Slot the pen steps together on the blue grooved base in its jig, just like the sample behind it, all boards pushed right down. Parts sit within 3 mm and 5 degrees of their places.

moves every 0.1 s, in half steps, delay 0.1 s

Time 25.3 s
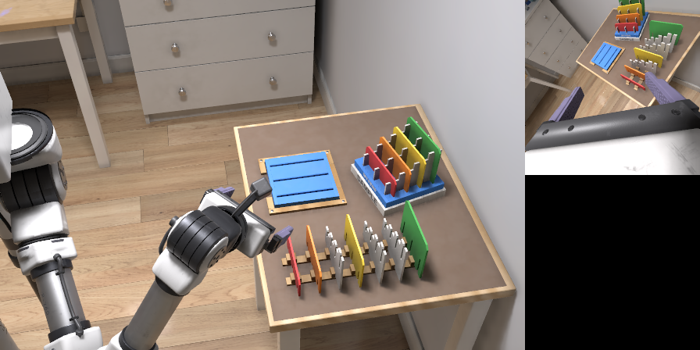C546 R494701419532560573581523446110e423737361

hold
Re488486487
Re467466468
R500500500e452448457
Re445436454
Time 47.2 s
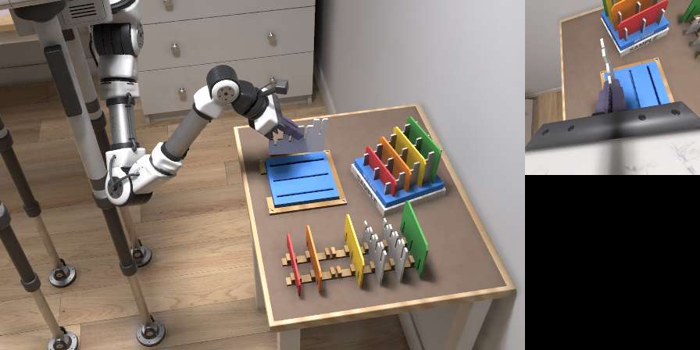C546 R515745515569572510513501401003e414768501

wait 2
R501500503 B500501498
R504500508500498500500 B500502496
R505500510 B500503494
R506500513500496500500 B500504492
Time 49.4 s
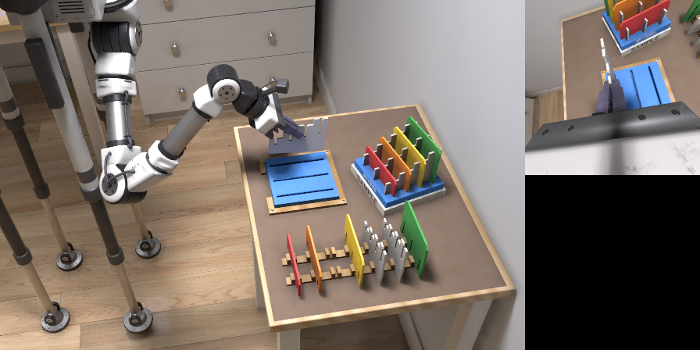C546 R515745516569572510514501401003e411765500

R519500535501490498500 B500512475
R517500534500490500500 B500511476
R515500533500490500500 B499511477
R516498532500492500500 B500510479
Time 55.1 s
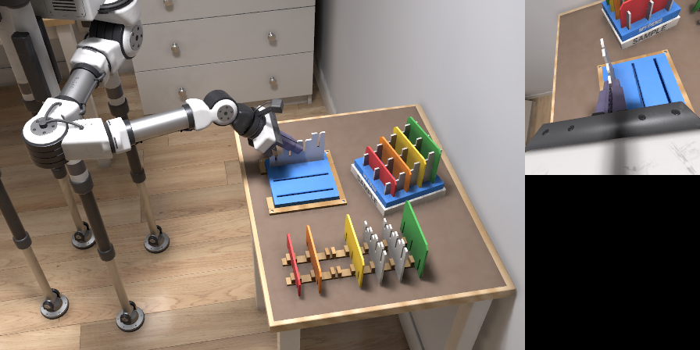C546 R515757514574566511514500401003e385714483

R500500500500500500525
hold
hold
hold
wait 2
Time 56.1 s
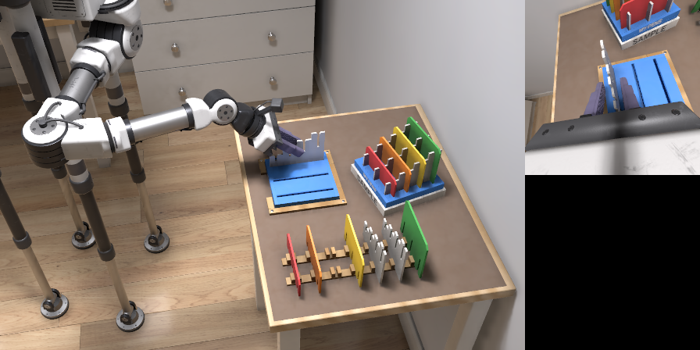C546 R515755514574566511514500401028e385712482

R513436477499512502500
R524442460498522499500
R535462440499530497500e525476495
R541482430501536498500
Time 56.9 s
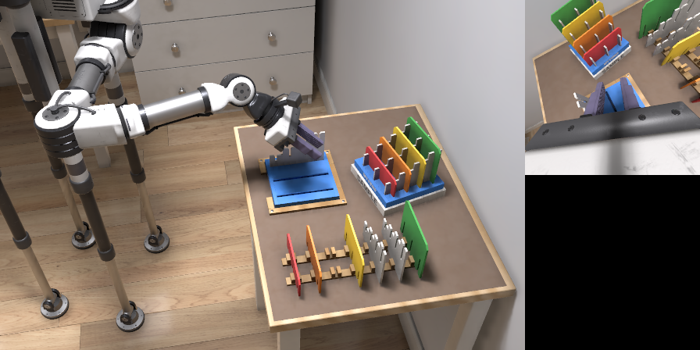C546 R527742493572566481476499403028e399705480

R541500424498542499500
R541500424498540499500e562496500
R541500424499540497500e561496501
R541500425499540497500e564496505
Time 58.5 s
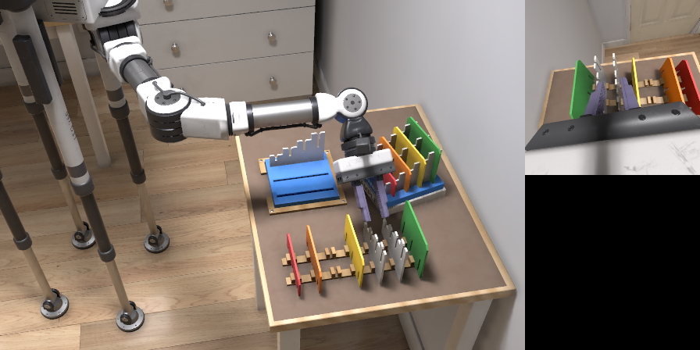C546 R548742447514564425402498480028e451705492

R498502499500508500500
hold
R500500500
hold
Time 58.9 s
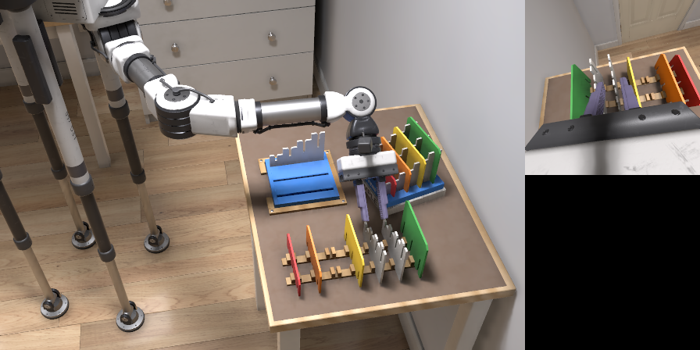C546 R548742447510564424401498486028e452705492

hold
R501512496e503498499
R501526492
R500540487
R501550485
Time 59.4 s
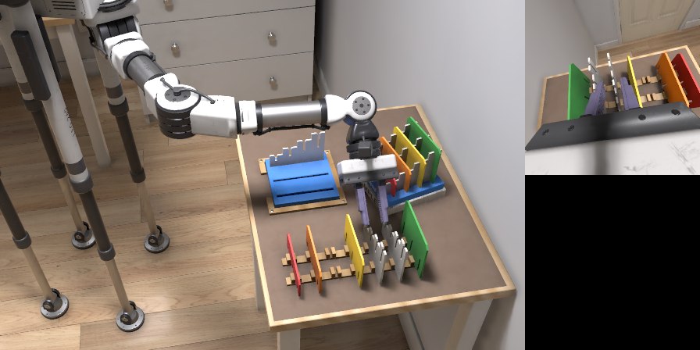C546 R548746445510564424401498486028e453706492

R503546486
R502540488
R502528490
R500518494
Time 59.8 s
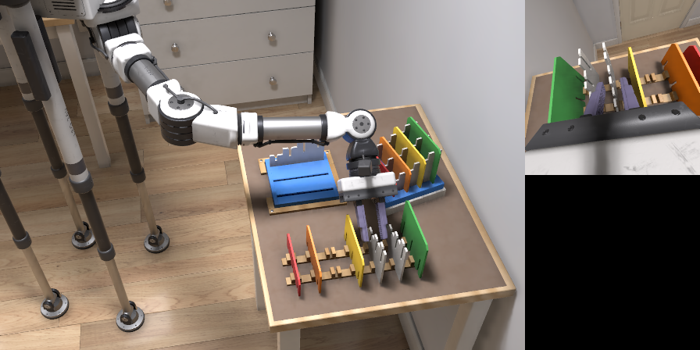C546 R548755443510564424401498486028e453710493

hold
hold
hold
R500500500500500500472
hold
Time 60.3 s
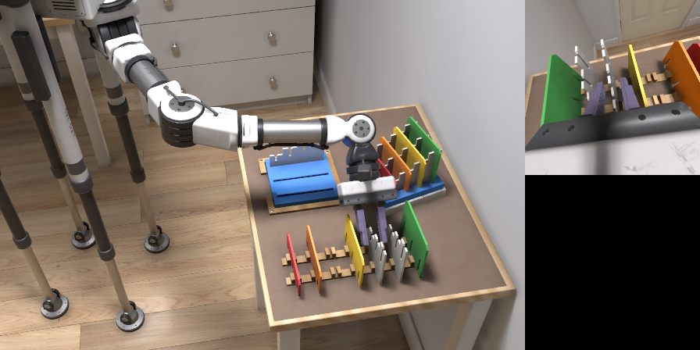C546 R548756442510564424401498486028e453711493

hold
hold
hold
hold
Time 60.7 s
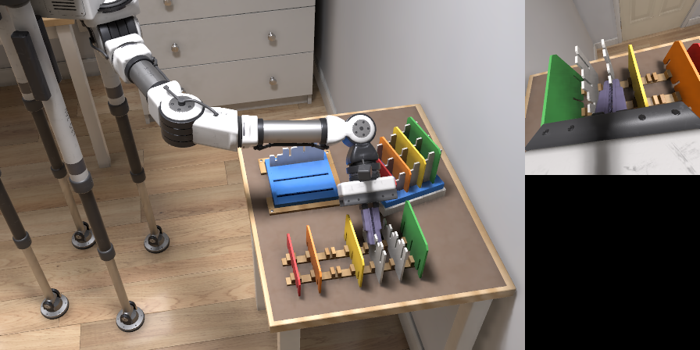C546 R549756442510564424401498486003e453711493

R498496499
R498490499
R496470505500498500500
R493446512499492502500
R484424526499484502500
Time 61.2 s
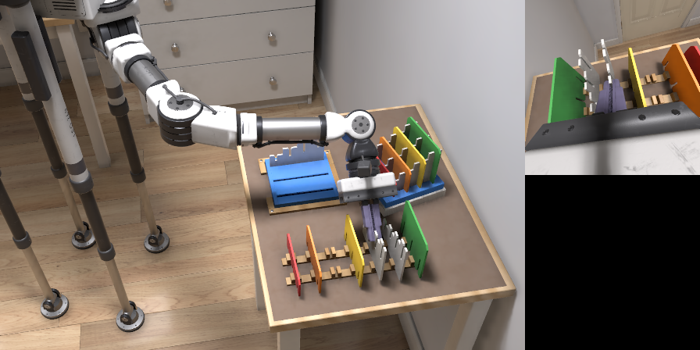C546 R548750443511564424401498484003e451708492

R476414542500474500500
R469424555502466501500
R466442562501462503500
R466468564501460503500
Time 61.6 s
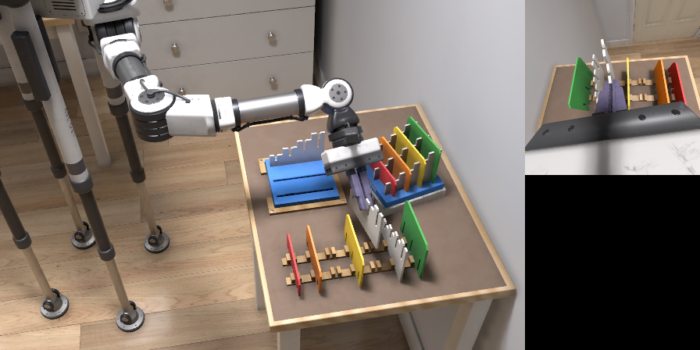C546 R542735454527565429407498462003e437700485

R465492566502460501500
R465508566502460501500
R465516566502460501500
R463518565502460501500
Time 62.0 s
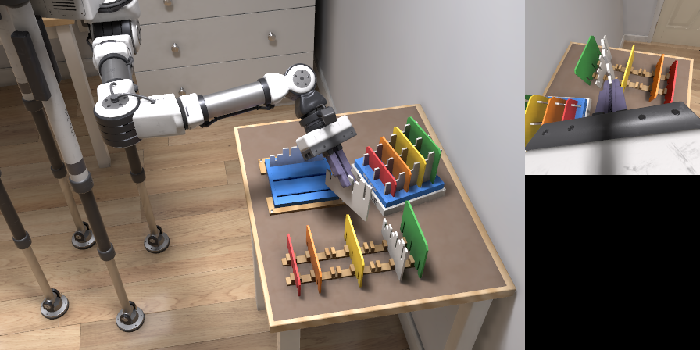C546 R535735467545565439421497438003e421701481

R462518567502460501500
R462518569501460503500
R462518569501460503500
R462520567502460501500
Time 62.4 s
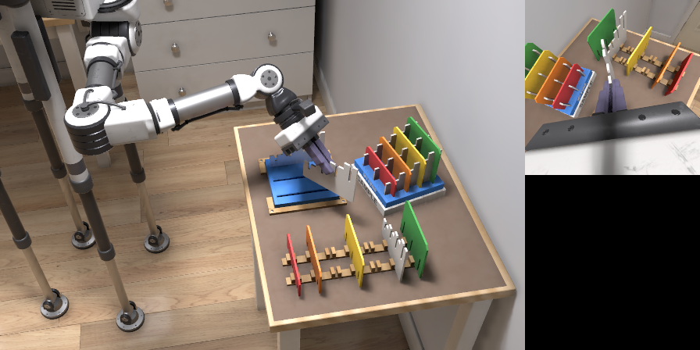C546 R527739481560566455442497419003e407704480

R462520567504460501500e433508503
R462518567504462501500
R463516565501460503500
R468512557502460501500
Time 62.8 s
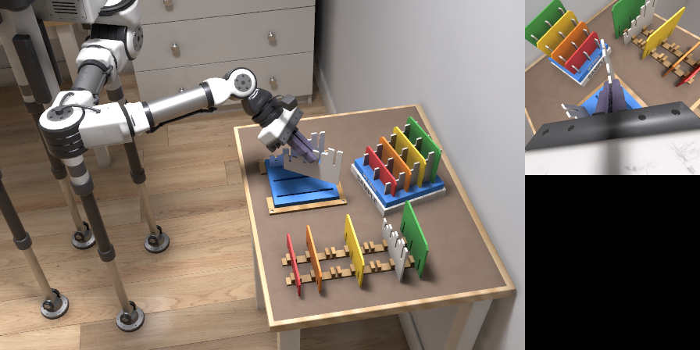C546 R520743494569567474466498406003e394705481

R478512543502460501500
R488508527501460503500
R496504516501460503500
R499502508502462501500
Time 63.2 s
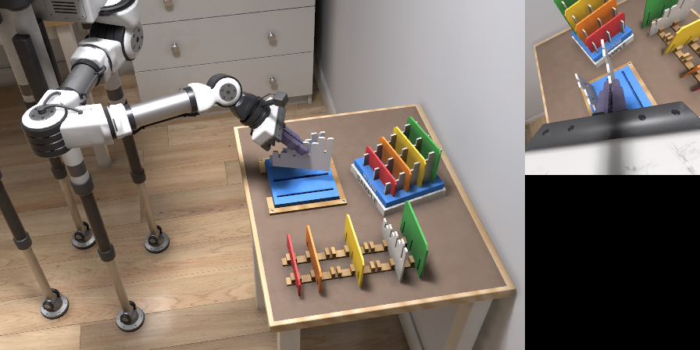C546 R517744501573568495494499400003e387705482

R500500506502466501500
R499500504500474500500e496496500
R499500502500484500500
R500500500500492500500
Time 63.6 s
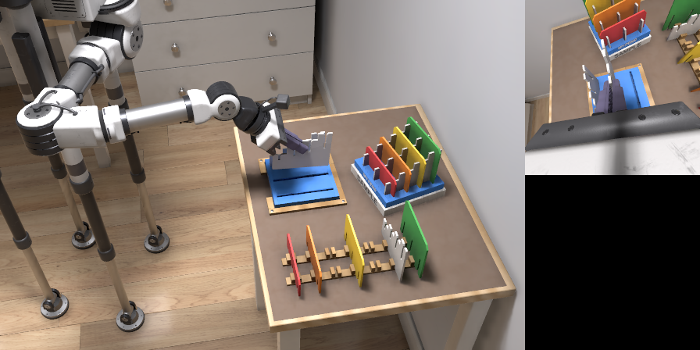C546 R517744502573568509513500401003e385704482

hold
hold
hold
R499510502
R499520502
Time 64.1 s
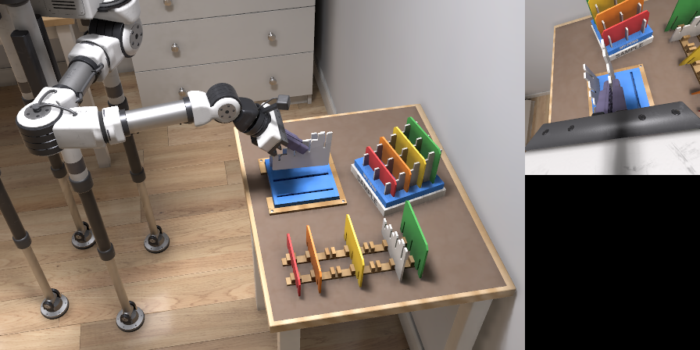C546 R517744502572568510514500401003e386705482

R499526502
R500526500
R500522500
R500518500
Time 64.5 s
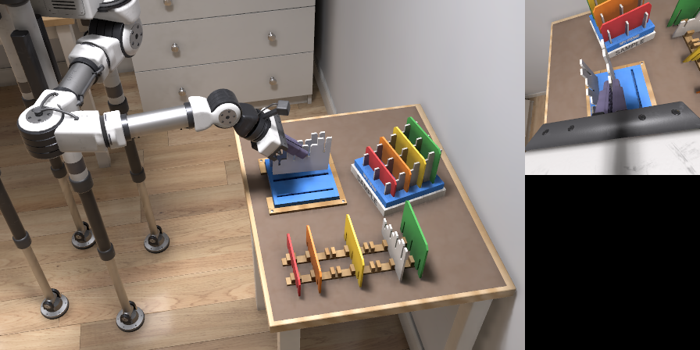C546 R517750502572568510514500401003e386708482

R500514500
R500512500
R500510500
R502508501
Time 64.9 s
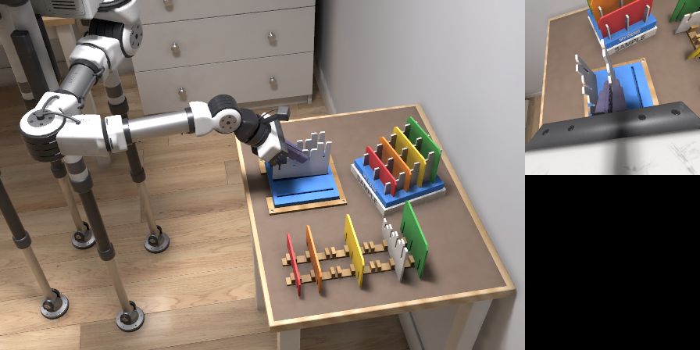C546 R517753502572568510514500401003e386709482

R504504501
R504502501
R502504501501500498500
R498508499502500494500
